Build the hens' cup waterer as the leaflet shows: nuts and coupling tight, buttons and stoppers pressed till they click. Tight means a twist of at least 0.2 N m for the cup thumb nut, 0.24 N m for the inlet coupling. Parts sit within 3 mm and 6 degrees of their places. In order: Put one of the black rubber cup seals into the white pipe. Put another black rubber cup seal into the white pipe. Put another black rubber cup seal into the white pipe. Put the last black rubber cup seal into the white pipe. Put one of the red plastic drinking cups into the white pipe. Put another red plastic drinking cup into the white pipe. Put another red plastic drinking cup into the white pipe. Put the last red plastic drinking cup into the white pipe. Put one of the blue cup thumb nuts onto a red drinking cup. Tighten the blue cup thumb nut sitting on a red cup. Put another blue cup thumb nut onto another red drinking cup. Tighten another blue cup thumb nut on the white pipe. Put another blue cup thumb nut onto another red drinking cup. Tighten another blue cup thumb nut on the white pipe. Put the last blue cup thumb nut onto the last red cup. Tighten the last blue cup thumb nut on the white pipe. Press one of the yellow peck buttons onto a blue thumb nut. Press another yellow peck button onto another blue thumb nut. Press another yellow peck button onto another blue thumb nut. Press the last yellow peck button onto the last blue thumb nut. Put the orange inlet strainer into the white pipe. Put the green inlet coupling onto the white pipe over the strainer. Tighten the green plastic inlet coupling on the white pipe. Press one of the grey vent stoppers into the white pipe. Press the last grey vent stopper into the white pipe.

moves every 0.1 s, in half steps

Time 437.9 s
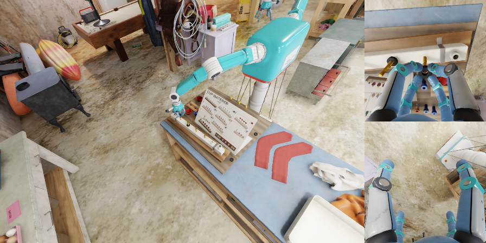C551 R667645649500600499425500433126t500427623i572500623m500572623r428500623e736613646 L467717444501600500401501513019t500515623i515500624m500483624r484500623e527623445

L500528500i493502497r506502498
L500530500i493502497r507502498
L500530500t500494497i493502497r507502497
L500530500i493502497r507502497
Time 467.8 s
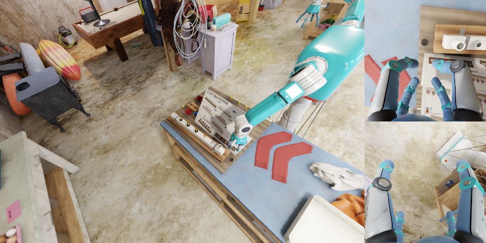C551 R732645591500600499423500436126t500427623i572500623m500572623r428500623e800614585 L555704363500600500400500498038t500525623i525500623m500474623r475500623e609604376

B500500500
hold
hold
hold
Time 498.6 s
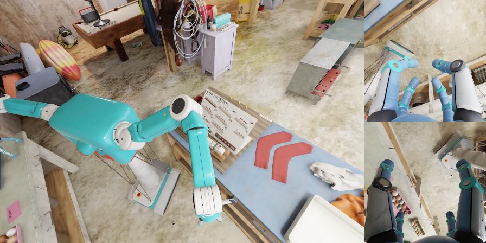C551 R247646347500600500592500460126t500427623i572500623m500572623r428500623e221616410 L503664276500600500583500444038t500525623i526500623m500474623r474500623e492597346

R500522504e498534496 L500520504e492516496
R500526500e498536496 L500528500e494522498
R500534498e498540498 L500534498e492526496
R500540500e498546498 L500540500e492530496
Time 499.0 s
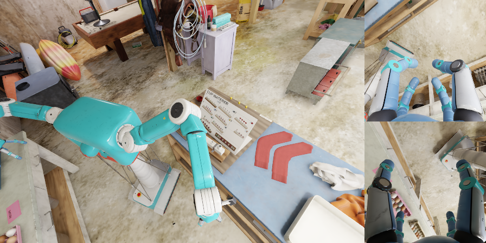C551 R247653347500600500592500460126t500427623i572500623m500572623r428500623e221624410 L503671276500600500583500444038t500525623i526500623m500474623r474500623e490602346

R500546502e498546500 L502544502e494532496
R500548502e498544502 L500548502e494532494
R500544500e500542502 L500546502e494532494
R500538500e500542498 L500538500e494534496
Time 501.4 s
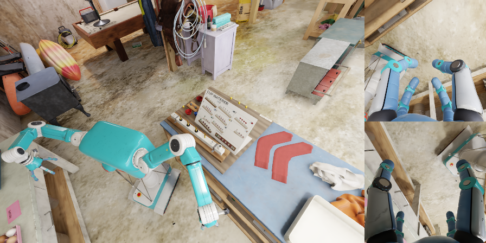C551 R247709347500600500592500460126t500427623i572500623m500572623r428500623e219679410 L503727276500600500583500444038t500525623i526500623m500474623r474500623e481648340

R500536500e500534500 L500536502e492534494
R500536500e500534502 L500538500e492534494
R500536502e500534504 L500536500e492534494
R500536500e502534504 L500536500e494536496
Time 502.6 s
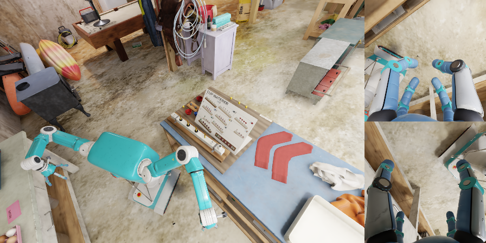C551 R247736347501600501592500460126t500427623i572500623m500572623r428500623e222699412 L503753276500600501583501444038t500525623i526500623m500474623r474500623e484682343

R500534500e517514513 L500542496502500498500e504554494
R500530500e516514509 L498538496504500498500e493540486
R500524500e516516509 L498530496504500498500e491534486
R502518502e512510508 L500522498504500498500e494524490
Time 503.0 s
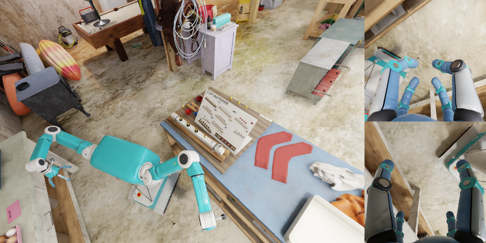C551 R247743347501600501592500460126t500427623i572500623m500572623r428500623e226702415 L503762275501600503583501444038t500525623i526500623m500474623r474500623e484692342

R500512502498500500500e508506506 L500514500e498514492
Re504502506 L500508500e500508496
hold
hold
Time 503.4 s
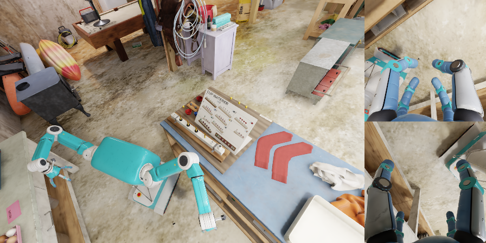C551 R247745347501600500592499460126t500427623i572500623m500572623r428500623e227703416 L503764275502600505583501444038t500525623i526500623m500474623r474500623e483694341

hold
L488514500500504500500
L472534499500508500500
L454554498500510502500
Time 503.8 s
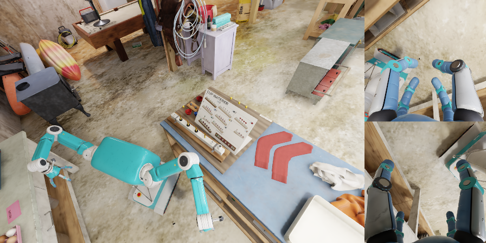C551 R247745347501600500592499460126t500427623i572500623m500572623r428500623e227703416 L499769275502600504581501441038t500525623i526500623m500474623r474500623e484694341

L440568496500510502500
L432578497500510500500
L430580497498510500500e509512470
L432580499498510500500e510516462
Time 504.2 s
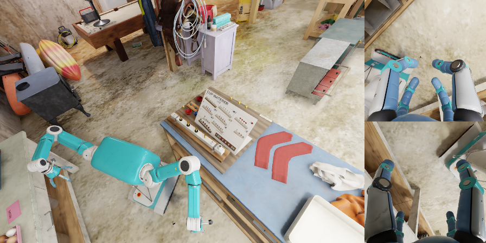C551 R247745347501600500592499460126t500427623i572500623m500572623r428500623e227703416 L484787274502600504576501435038t500525623i526500623m500474623r474500623e485696335

R502498502 L432582499498510500500e510518452
L434584501500510502500
L436584501500510502500
R500498500 L436586503498510500500
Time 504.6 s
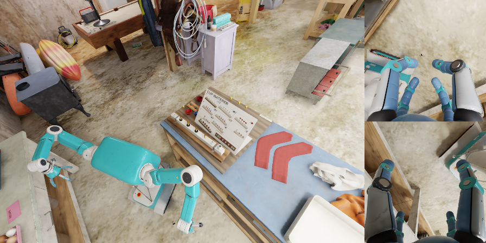C551 R247745347501600500592499460126t500427623i572500623m500572623r428500623e227703416 L469806274501600504570502429038t500525623i526500623m500474623r474500623e487701323

L438586505498510500500
L440588504498510500500
L442588506498510500500
L444588508500510500500
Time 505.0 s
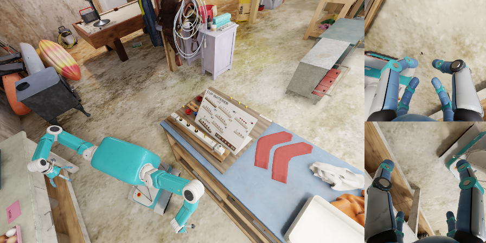C551 R247745347501600500592499460126t500427623i572500623m500572623r428500623e227703416 L456826276501600503564502423038t500525623i526500623m500474623r474500623e487712306

L446590508500510500500
L448592510498508500500
L448592512498510500500
L451592514498510500500e474592445
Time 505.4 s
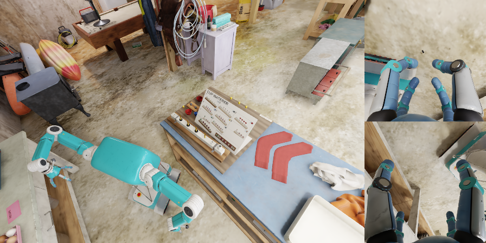C551 R247745347501600500592499460126t500427623i572500623m500572623r428500623e227703416 L444847278501600503558502419038t500525623i526500623m500474623r474500623e484732291

L453594514498510500500
L455594514498510500500
L457596520498510500500
L457594520498510500500e461598484
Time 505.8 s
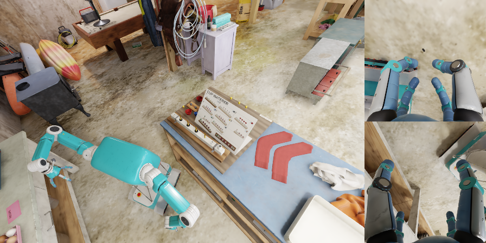C551 R247745347501600500592499460126t500427623i572500623m500572623r428500623e227703416 L434869282501600502552501414038t500525623i526500623m500474623r474500623e477754284

L459594520498510500500e455594488
L459596520498510500500
L459594520498510500500
L461590518500510500500
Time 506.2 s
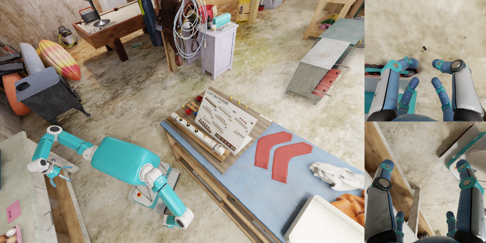C551 R247745347501600500592499460126t500427623i572500623m500572623r428500623e227703416 L425891287501600501545501411038t500525623i526500623m500474623r474500623e467774283

L463584518500510502500e446576512
L473564513498510500500e454556510
L480542509498508500500e466538509
L490520506498506500500e484520505
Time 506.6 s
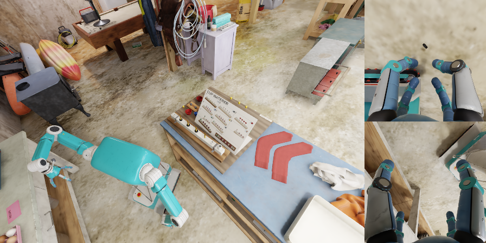C551 R247745347501600500592500460126t500427623i572500623m500572623r428500623e227703416 L420904289500600501539500408038t500525623i526500623m500474623r474500623e457787285

L498506502
L500498500500500500500
hold
hold
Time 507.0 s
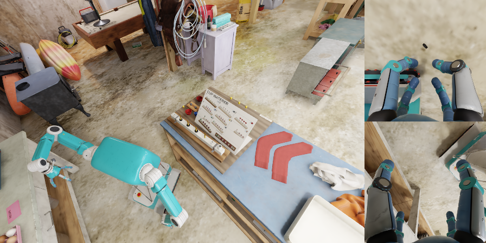C551 R247745347501600500592500460126t500427623i572500623m500572623r428500623e227703416 L420904290500600500538500408038t500525623i526500623m500474623r474500623e457788285

L500498500
R500506500 L500506502e513516519
R500520500e502512498 L500518504e528540539
R500532500502500500500e506524500 L504532506502500500500e532556545
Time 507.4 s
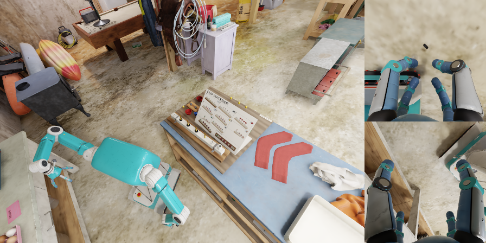C551 R247748347501600501592500460126t500427623i572500623m500572623r428500623e227704416 L420907290500600501539501408038t500525623i526500623m500474623r474500623e459792289

R500542498e510528500 L502542504e526566543
R500550498e510530504 L502552504e516570543
R500548500e510530504 L500550502e510564538
R500542502e510530502 L502542500500500500500e509556528
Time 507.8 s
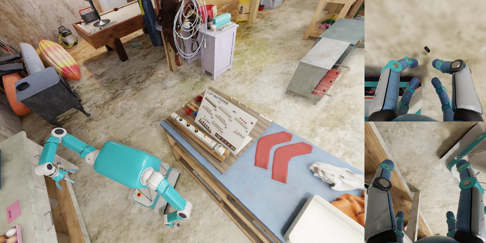C551 R247760347501600501592500460126t500427623i572500623m500572623r428500623e229711416 L420919291500600501538501408038t500525623i526500623m500474623r474500623e463807298

R500538502e508532502 L500538500e509550522
R500534502e508532500 L498534502e507548518
R500534500e508532500 L500534502e507546518
R502536500e508534500 L500536500e505548518
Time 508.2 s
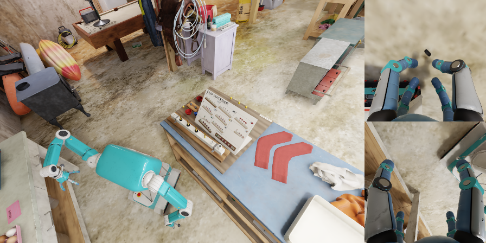C551 R247768347501600501592500460126t500427623i572500623m500572623r428500623e231718417 L420927291500600502538501408038t500525623i526500623m500474623r474500623e465817302

R500536502502500500500e508536500 L500536500e505548518
R500534502e508538500 L500536498e505548520
R500536502e508540502 L500536498e503550524
R502538502498500500500e508542504 L498536498e501552528
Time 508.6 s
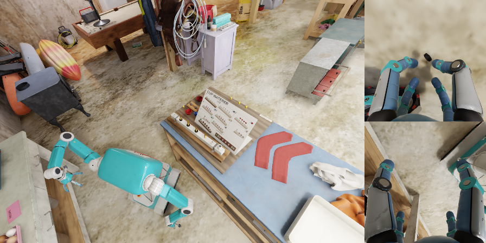C551 R247777347501600502592500460126t500427623i572500623m500572623r428500623e233726417 L420936291501600502538501408038t500525623i526500623m500474623r474500623e466828307

R502532502e506544506 L498532496498500500500e501550530
R500520504e506542504 L498522494e505544528
R500506504498500502500e504526504 L498508494498500500500e503528528
Le499512520
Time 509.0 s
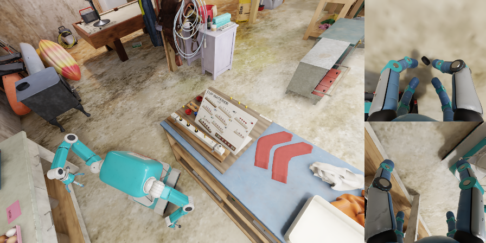C551 R247781347501600500592500460126t500427623i572500623m500572623r428500623e234734418 L420940290501600501538500408038t500525623i526500623m500474623r474500623e467837313

hold
hold
hold
L498514500
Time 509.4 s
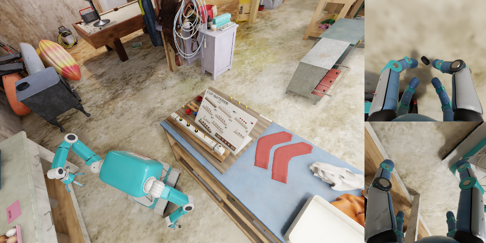C551 R247781347500600500592500460126t500427623i572500623m500572623r428500623e234734418 L420940289500600500538500408038t500525623i526500623m500474623r474500623e466838314

L496530500
L496538498
L496538498
L498534500
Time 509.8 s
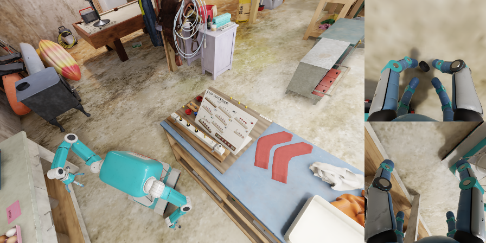C551 R247781347500600500592500460126t500427623i572500623m500572623r428500623e234734418 L419949289500600501538500408038t500525623i526500623m500474623r474500623e461842314

L498528500498500502500
L502520496
L506512490
L506506488
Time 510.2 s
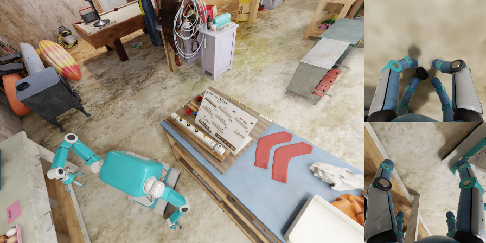C551 R247781347500600500592500460126t500427623i572500623m500572623r428500623e234734418 L419953288500600500538500408038t500525623i526500623m500474623r474500623e458844313

L505500486
L505498486
L505498486
hold
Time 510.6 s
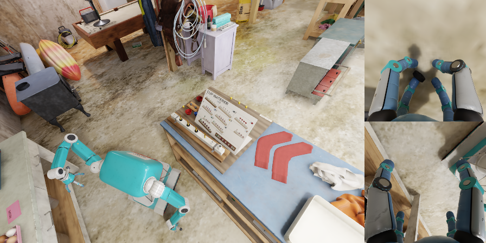C551 R247781347500600500592500460126t500427623i572500623m500572623r428500623e234734418 L420953285500600500538500408038t500525623i526500623m500474623r474500623e457843311

L502496496
hold
hold
hold
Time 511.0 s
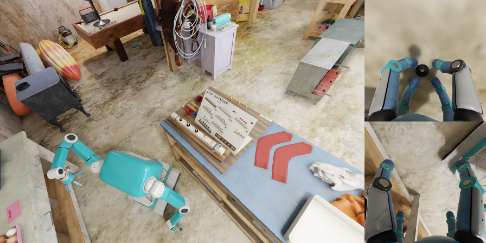C551 R247781347500600500592500460126t500427623i572500623m500572623r428500623e234734418 L421953285500600500538500408038t500525623i526500623m500474623r474500623e457843311

L496502508
L495508516
L497514514
L498516506
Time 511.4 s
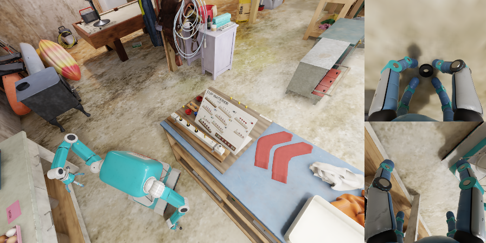C551 R247781347500600500592500460126t500427623i572500623m500572623r428500623e234734418 L420956287500600500538500408038t500525623i526500623m500474623r474500623e456844312

L498510500
hold
hold
Lt500496500i496500500m500504500r504500500
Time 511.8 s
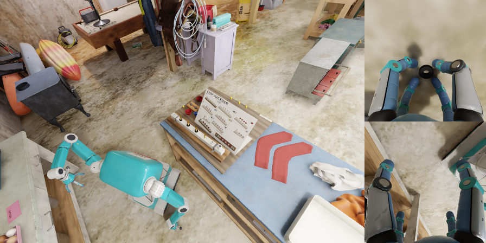C551 R247781347500600500592500460126t500427623i572500623m500572623r428500623e234734418 L420956287500600500538500408038t500525623i526500623m500474623r474500623e455845312

Lt500495500m500505500r505500500
Lt500495500i495500500
Lt500495500i495500500m500506500r506500500
L498502498t500495500i494500500r505500500
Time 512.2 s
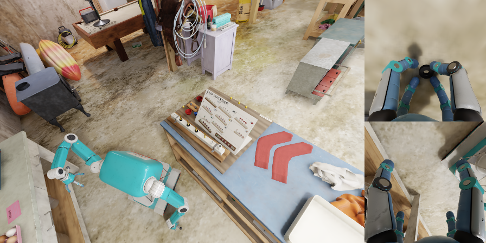C551 R247781347500600500592500460126t500427623i572500623m500572623r428500623e234734418 L420956287500600500538500408031t500519623i525500624m500475624r480500623e455845312

Lt500495500m500507500r505500500
Lt500495500i493500499m500507499r506500500
Lt500495500m500508499r506500500
Lt500495500i493500499m500508499r506500500
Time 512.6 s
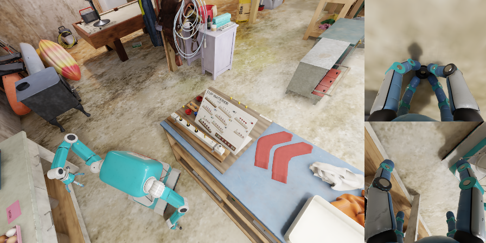C551 R247781347500600500592500460126t500427623i572500623m500572623r428500623e234734418 L420956287500600501538501408024t500514623i520500623m500477624r484500624e455845312

Li499500500r501500500
Lt500500499m500508499r501500499
Lt500501499
Lm500509499
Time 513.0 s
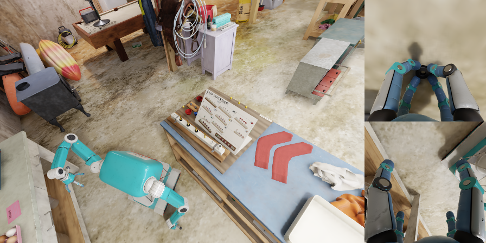C551 R247781347500600500592500460126t500427623i572500623m500572623r428500623e234734418 L420956288500600501538501408023t500514623i520500624m500478625r485500624e455845312

hold
Lm500507498
Lt500496498i493500497m500509496r506500497
Lt500495498i491500496m500511495r508500496
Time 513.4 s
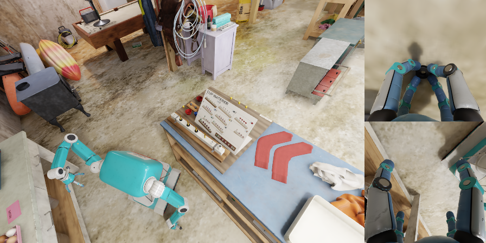C551 R247781347500600500592500460126t500427623i572500623m500572623r428500623e234734418 L420956288499600501538501408023t500514623i520500624m500478624r485500623e455845312

hold
hold
Lm500510497
hold
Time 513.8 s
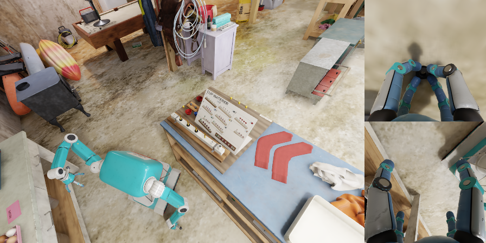C551 R247781347500600500592500460126t500427623i572500623m500572623r428500623e234734418 L419956288499600501538501408021t500513623i518500623m500479624r486500623e455845312

Li493500498
hold
hold
hold
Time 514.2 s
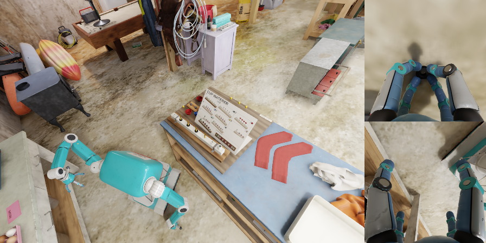C551 R247781347500600500592500460126t500427623i572500623m500572623r428500623e234734418 L419956288500600501538501408021t500513623i518500623m500479624r486500623e455845312

hold
L500500494
L500488496
L502472496
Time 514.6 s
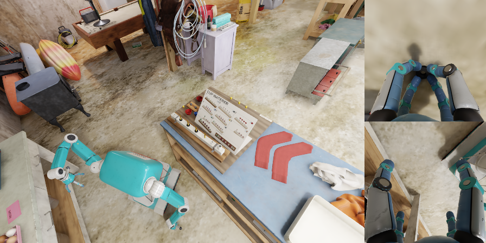C551 R247781347500600500592500460126t500427623i572500623m500572623r428500623e234734418 L419955287500600500538500408020t500513623i518500623m500480624r486500623e455845312

L502456500
L500446500e538474498
L500436502
L502430502
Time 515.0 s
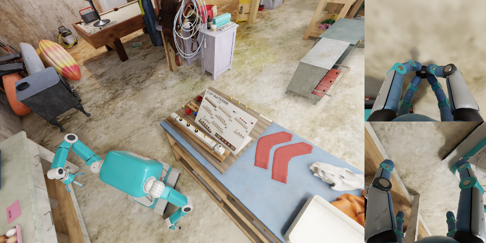C551 R247781347500600500592500460126t500427623i572500623m500572623r428500623e234734418 L420942287500600500538500408019t500513623i518500624m500481624r486500623e463840312

L502438502
L500454500
L500474500t500496498i493500497m500507498r506500498
hold
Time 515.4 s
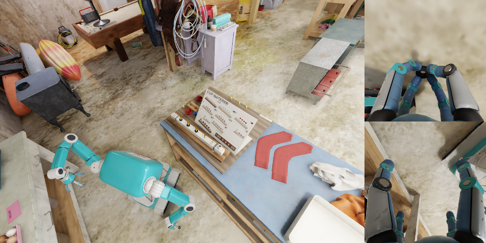C551 R247781347500600500592500460126t500427623i572500623m500572623r428500623e234734418 L420934287500600500538500408019t500513623i518500624m500481624r486500623e469835313

hold
L500498500
hold
R500492502 L498494500
R502486502e496494500 L498488498e498494506
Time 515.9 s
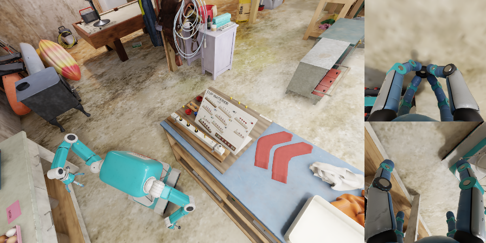C551 R247780347500600500592500460126t500427623i572500623m500572623r428500623e234734418 L419934287500600500538500408019t500513623i518500623m500481624r486500623e469835313

R502480502e494486500 L500480496e496488512
R500476502e492478500 L500474498e495482514
R500470502e492474500 L500470500e495478514
R500462502e490470498 L500464498498500500500e497472514
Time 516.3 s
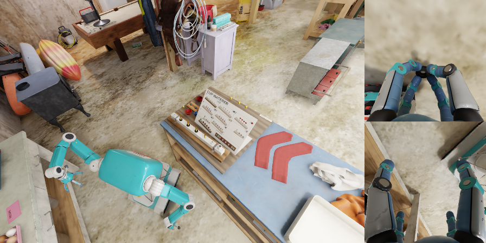C551 R247775348500600500592500460126t500427623i572500623m500572623r428500623e233730418 L419929286500600500538500408019t500513623i518500623m500481624r486500623e468831315

R500456502498500500500e490468498 L498458500e499466514
R502452502e490464498 L498450500e498462512
R502448502e488464494 L500446500e500460512
R500446500e488464494 L500448500e500460512
